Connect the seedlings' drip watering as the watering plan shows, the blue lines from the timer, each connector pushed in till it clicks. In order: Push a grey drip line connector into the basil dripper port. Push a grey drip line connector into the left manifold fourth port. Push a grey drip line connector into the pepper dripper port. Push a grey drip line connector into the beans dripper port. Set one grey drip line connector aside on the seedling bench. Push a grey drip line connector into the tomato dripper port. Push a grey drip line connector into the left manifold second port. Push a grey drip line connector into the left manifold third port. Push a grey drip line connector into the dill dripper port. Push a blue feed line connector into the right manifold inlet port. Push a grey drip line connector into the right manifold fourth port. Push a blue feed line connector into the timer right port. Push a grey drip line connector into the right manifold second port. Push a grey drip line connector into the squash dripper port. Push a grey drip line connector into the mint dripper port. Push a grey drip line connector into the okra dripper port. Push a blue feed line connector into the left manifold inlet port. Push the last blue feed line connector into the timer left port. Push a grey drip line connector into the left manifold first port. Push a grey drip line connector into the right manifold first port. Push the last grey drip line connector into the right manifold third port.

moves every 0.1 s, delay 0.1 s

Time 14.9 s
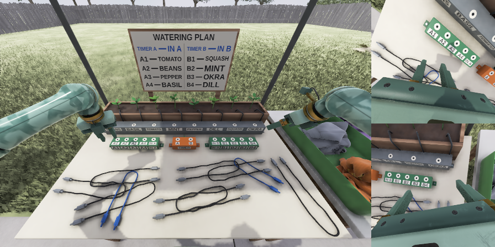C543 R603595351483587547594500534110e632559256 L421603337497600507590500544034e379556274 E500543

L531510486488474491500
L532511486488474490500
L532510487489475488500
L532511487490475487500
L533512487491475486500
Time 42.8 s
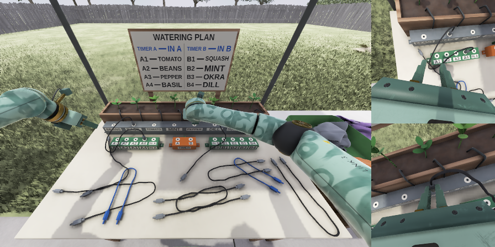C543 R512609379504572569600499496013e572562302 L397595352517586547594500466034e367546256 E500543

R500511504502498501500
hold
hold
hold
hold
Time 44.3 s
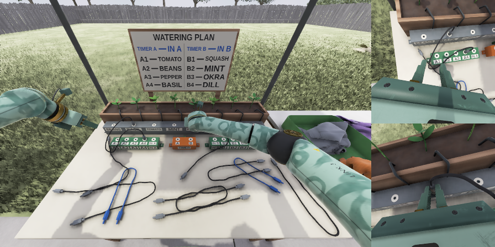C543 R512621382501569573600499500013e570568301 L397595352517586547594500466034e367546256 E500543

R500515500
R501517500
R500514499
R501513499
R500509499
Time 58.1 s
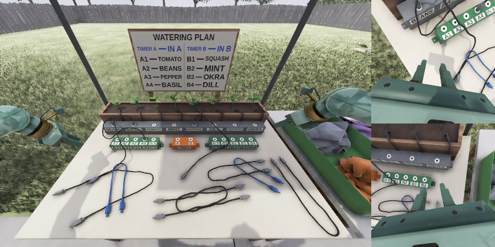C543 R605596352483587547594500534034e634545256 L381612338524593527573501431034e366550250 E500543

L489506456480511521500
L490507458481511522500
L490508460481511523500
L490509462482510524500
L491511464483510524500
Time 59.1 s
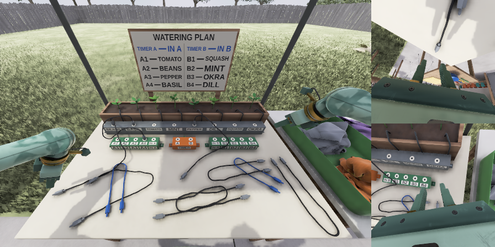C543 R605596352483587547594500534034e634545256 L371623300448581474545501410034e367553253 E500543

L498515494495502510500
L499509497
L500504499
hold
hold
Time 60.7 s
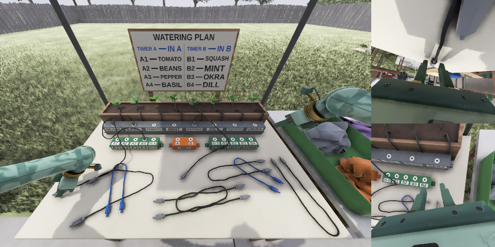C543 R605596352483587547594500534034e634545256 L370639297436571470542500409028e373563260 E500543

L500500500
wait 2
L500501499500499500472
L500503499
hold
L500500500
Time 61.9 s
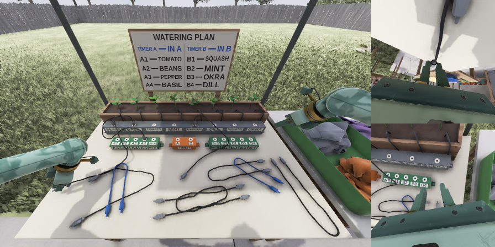C543 R605596352483587547594500534034e634545256 L374631300449581473547500412014e370558257 E500543

L526476524514484479500
L529479528515483479500
L530481530516483480500
L530484531517482482500
L530487533519481484500
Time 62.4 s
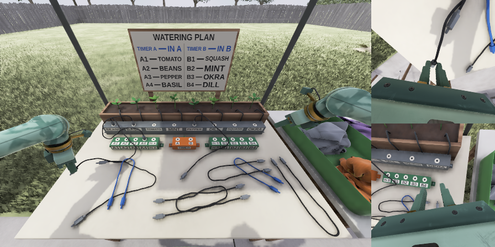C543 R605596352483587547594500534034e634545256 L388620313487598487570500429014e367552254 E500543

L530489534520481485500
L530490535520481486500
L529491536521481487500
L528493537522481489500
L528495538523481491500
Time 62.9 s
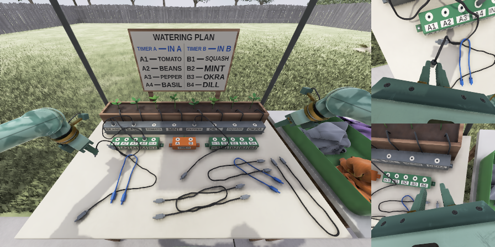C543 R605596352483587547594500534034e634545256 L403614332511597522590500457014e367551253 E500543

L528497539523481493500
L526500539523481495500
L524504538522482496500
L521508534519485497500
L517511530516488498500
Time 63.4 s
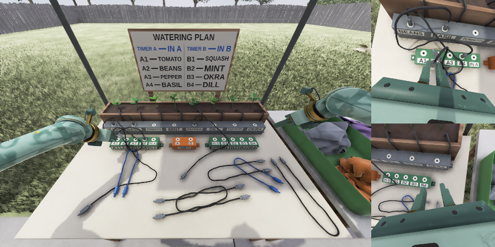C543 R605596352483587547594500534034e634545256 L416614351507580560599500489014e370559258 E500543

L511513522510492499500
L506514514506495500500
L502509507
L501504502
hold
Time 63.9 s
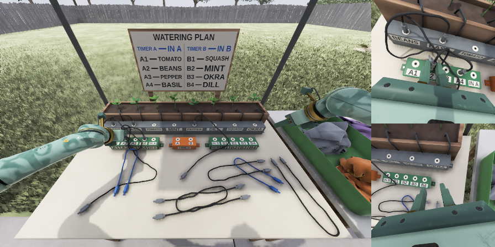C543 R605596352483587547594500534034e634545256 L420620360500572570600500500014e377568264 E500543

hold
hold
hold
hold
L500503500
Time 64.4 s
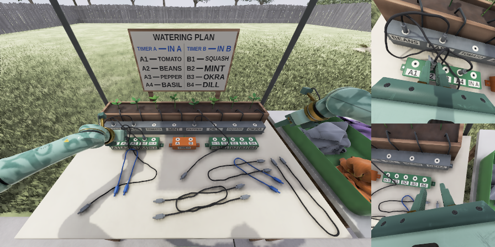C543 R605596352483587547594500534034e634545256 L420620360500572570600500500014e377568264 E500543

L500506501
L500509501
L500509500
L500509500e502501502
L500508500
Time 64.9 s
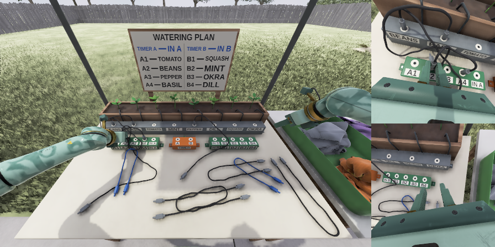C543 R605596352483587547594500534034e634545256 L420624360500572570600500500014e378570264 E500543

L500508499
L500511499
L500516499
L499520499
L497521499497499501500
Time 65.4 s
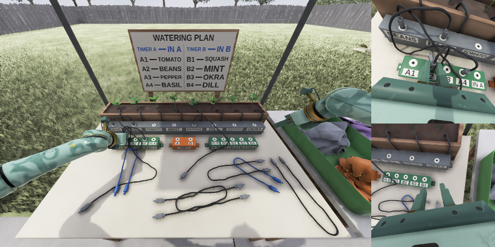C543 R605596352483587547594500534034e634545256 L420626361501570571600499499016e378571265 E500543

L497519499
L497517499
L497513499
L497509500
L497504500
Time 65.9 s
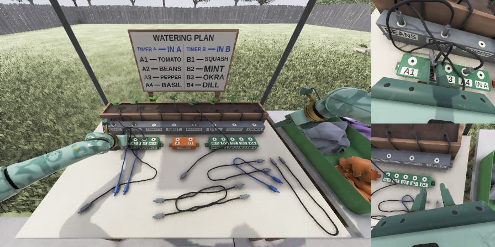C543 R605596352483587547594500534034e634545256 L420628361501570572600499500014e378572265 E500543

L497502500
L498500500
hold
hold
hold
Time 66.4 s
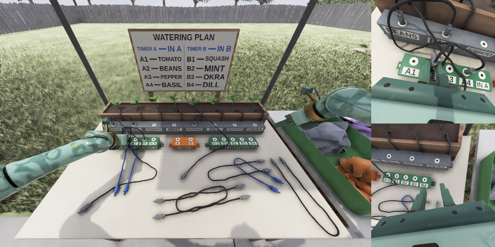C543 R605596352483587547594500534034e634545256 L420628361500572570600500500014e379571265 E500543

L499503499
L499506499
L500510499
L500513499
L499514499
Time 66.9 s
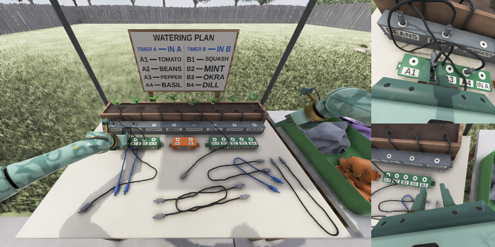C543 R605596352483587547594500534034e634545256 L420628361500570571600500501015e379572265 E500543

hold
hold
hold
L499510500
L499506500
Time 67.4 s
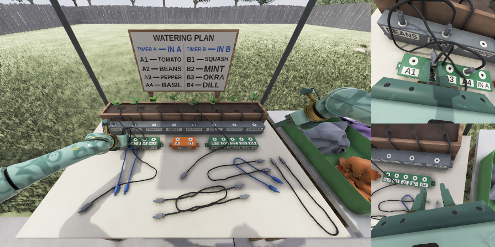C543 R605596352483587547594500534034e634545256 L420628361500569572600500500014e378573265 E500543

L499504500
L500503500
L500502500
hold
hold
L499502501495499500500
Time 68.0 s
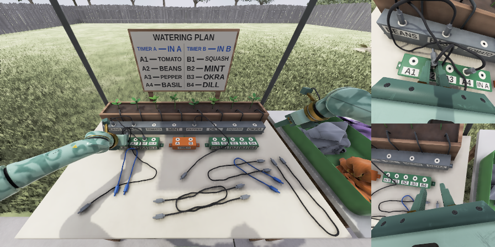C543 R605596352483587547594500534034e634545256 L420628361500571570600500500014e379572264 E500543

L499502502491499500500
L500505501493500500500
L500508500
L500511499
L500514499
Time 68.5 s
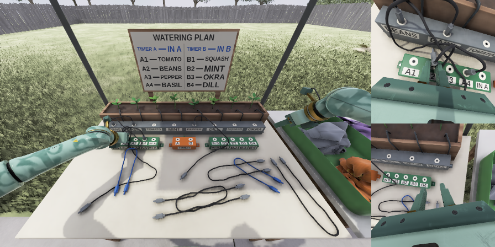C543 R605596352483587547594500534034e634545256 L420628361500576565600500501014e380571267 E500543

L500515499
L500514500
L499511500496500500500
L499507500
L499505500
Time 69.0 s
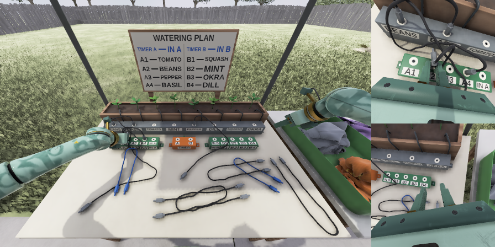C543 R605596352483587547594500534034e634545256 L420629362500575566600500501014e380571267 E500543

L500503500
hold
hold
L500502501494500500500
L499502502490500500500
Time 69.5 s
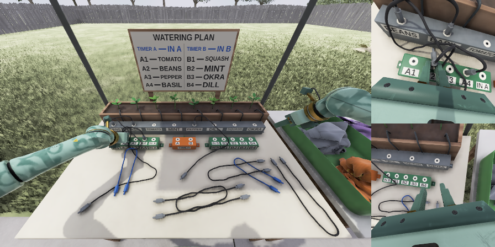C543 R605596352483587547594500534034e634545256 L420628361499577564600500501014e380571267 E500543

L500504501492500500500
L500508500
L500511499
L500514499e502501503
Le502501503
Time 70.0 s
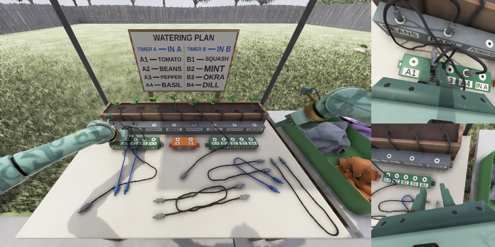C543 R605596352483587547594500534034e634545256 L420628362499581559600500501014e381570270 E500543

hold
L500510500
L500507500
L500505500
L500504499
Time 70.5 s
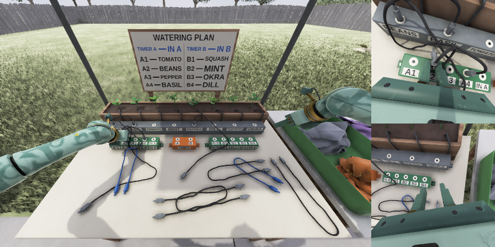C543 R605596352483587547594500534034e634545256 L420628362499581558600500501014e381569270 E500543

L500503499
hold
hold
L499503497514500501500
L500503494526500501500
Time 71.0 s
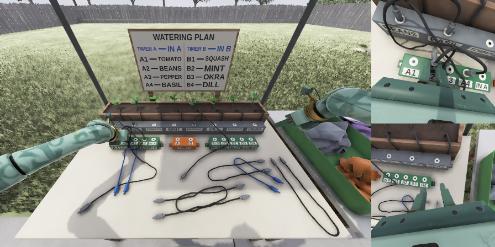C543 R605596352483587547594500534034e634545256 L420628362499582557600500501014e381569270 E500543

L501504493520501500500
L502506497508501499500
L501509499
L501511499
L501512499
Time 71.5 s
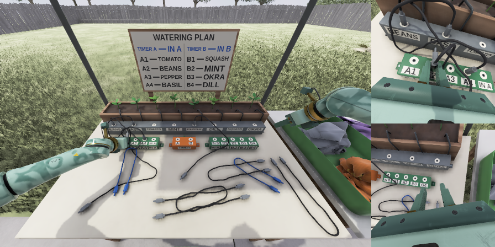C543 R605596352483587547594500534034e634545256 L420629360499564577600500501014e378574262 E500543

L501511499
L501508499
L501505499
L501503499
L501501499
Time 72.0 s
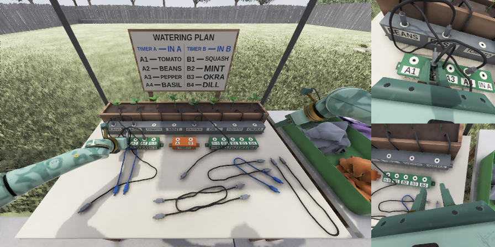C543 R605596352483587547594500534034e634545256 L420629360499564577600500501014e378574262 E500543

hold
hold
hold
R488501498500498500488 L500496500500500500500
R475503496500496500500 L498491500
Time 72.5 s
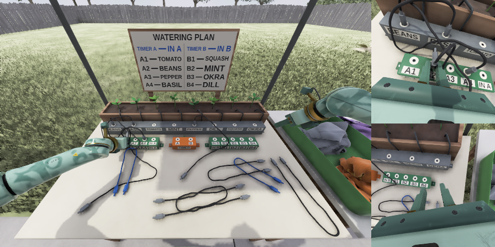C543 R605596352483587547594500534034e634545256 L420629360499565576600500501014e378573262 E500543

R461505494500495500500 L495486500
R452506493500494500500 L492485500
R444507492500492501500 L489487500
R439508491500491501500 L487492500
R437508490500491500500 L487496499
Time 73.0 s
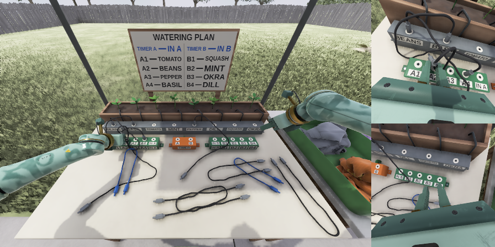C543 R584598349478587545590500543022e632547260 L417623360499565576600500501014e376570261 E500543

R436508490500491500500e484505527 L488497499
R436508491500491500500 L491499500
R436509491500491500500 L493500500
R436510490500491501500
R436510490500491501500
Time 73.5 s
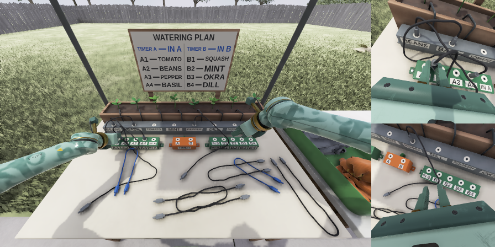C543 R551603344472587541582500557022e623551275 L411622360499565576600500501014e374568259 E500543

R437509490500491500500 L500499499
R436510491500491500500
R436510491500492500500e459509530
R437511491500492501500e456509527
R437511491500491501500
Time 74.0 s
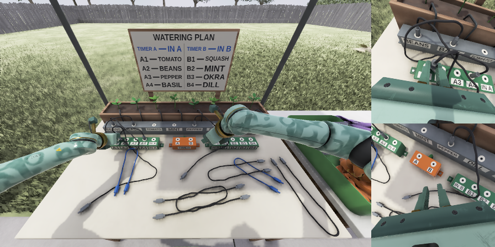C543 R518608339466587536572500569022e604557291 L411622360499565576600500501014e374567258 E500543

R437512491500491500500
R437512491501491500500
R438513491501492500500
R438515491500492501500
R440515492500492501500
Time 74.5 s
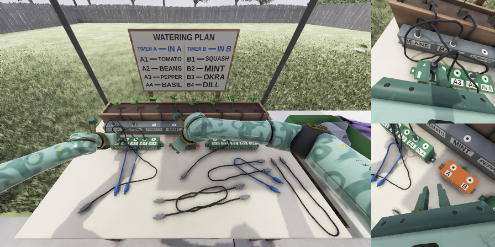C543 R485615334461587530561500580022e578563301 L411622360499565576600500501014e374567258 E500543

R443517493501492500500
R447518494501493500500
R455518496501494501500
R464518498501495501500
R476516500
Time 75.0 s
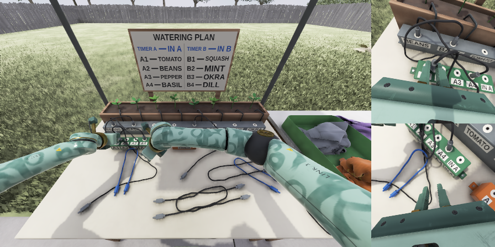C543 R456624330457587524549500587022e551569300 L411622360499565576600500501014e374567258 E500543

R485514501500499500500
R494509502
hold
hold
hold
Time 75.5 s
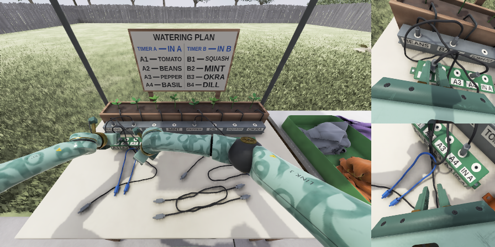C543 R448630330456587523547500588022e542571297 L411622360499565576600500501014e374567258 E500543

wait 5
R501499500
hold
hold
hold
R500508499500497500500
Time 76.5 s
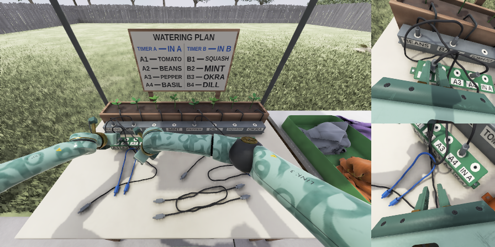C543 R448629330456587523547500588022e542571297 L411622360499565576600500501014e374567258 E500543

R500517499501495500500
R500520499501496500500
R500518500500498500500
R500514500500499500500
R501510499
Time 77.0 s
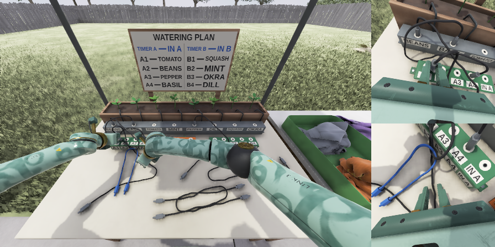C543 R448638330455587521542500591022e541575295 L411622360499565576600500501014e374567258 E500543

R501505499
hold
hold
hold
R500499500500500500478
hold
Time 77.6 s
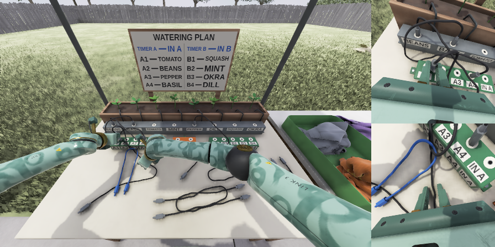C543 R448640330455586521542500591022e540576294 L411622360499565576600500501014e374567258 E500543

hold
hold
hold
R505497499499499500500
R511494497e514496507
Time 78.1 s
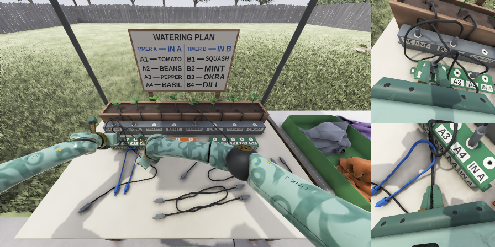C543 R448640330455587521542500591004e540576294 L411622360499565576600500501014e374567258 E500543

R517493496500497500500e521495508
R521494496500496500500
R526495496499494500500
R529496497499493500500
R529497497500492500500
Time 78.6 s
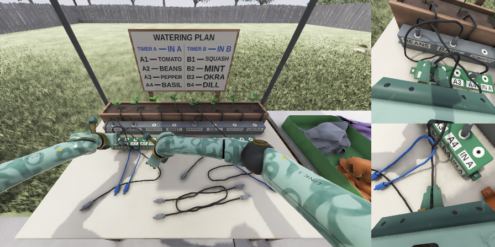C543 R459637329453587518536500593004e552575297 L411622360499565576600500501014e374567259 E500543

R529497497500492500500
R529498498500493500500 L500499500500499500500
R527499498499493500500
R523499498499494500500
R519499499500495499500
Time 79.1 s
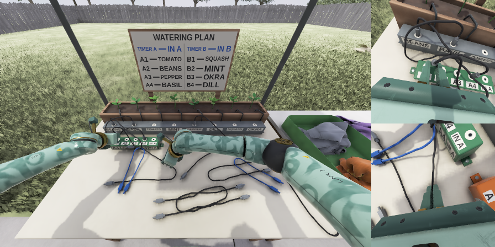C543 R474636328451586511523500597004e567574298 L411622360499565576600500502014e374568259 E500543

R514499499500496499500
R511499499500497500500 L500500499
R506499499500498500500
R503500499
hold
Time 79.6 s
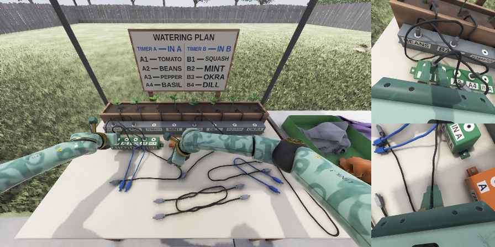C543 R479636328451587509517500599004e574573297 L411622360499565576600500502014e374568259 E500543

hold
hold
hold
R501499500
R503499500500499500500
R505499501
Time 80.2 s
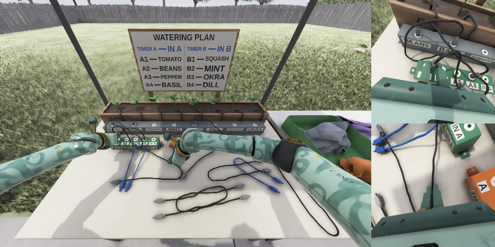C543 R480636328451587509517500598004e574573297 L411622360499565576600500502014e374568259 E500543

R506499501500498500500
R507499500
R507499500500499500500
R506499500500498500500
R505499501
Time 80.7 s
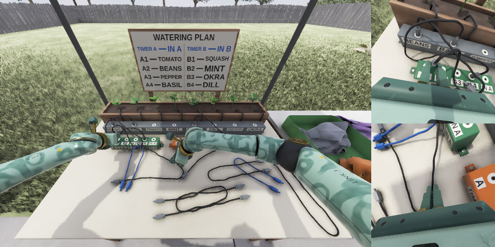C543 R483635328451587508515500599004e576573297 L411622360499565576600500502014e374568259 E500543

R506499501500499500500
R506499501500499500500
R506499500500498500500
R506499500500498500500
R506499500500498500500
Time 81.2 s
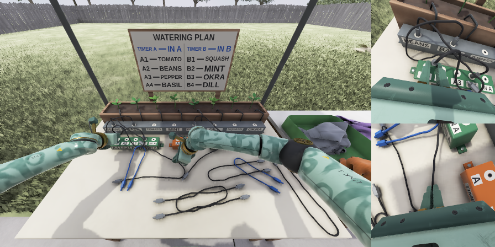C543 R485635329450587506512500599004e579573297 L411622360499565576600500502014e374568259 E500543

R507499501
R507499501500499500500
R506499500500498500500
R506499500
R506499500500499500500
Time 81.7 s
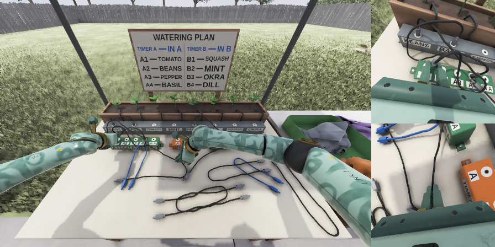C543 R489635329450587505509500600004e581572296 L411622360499565576600500502014e374568259 E500543

R506499501500498500500
R506499501
R506499501500498500500
R506499500
R506499500500499500500
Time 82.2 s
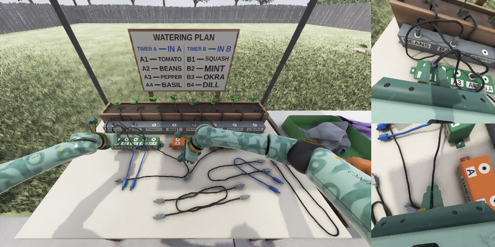C543 R492634330450586503506500600004e583572296 L411622360499565576600500502014e374568259 E500543

R506499500499499500500
R506499501499498500500
R506499501500498499500
R506499500
R506499500500498500500
